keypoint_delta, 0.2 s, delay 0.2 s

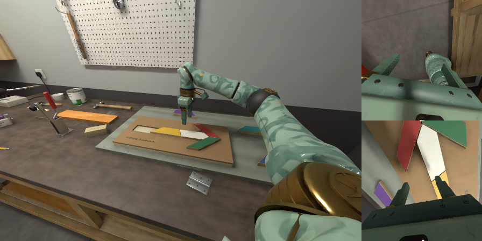R 31 302 521, 1 100 1, -38 1 -92, 67. L -513 308 -190, 0 100 0, 61 0 79, 110. Base. Head -43 31. Camera 416, 0 52 86, 100 0 0

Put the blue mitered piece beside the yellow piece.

R500501501499499500499499500 L499500501501501500501501500 B538540425
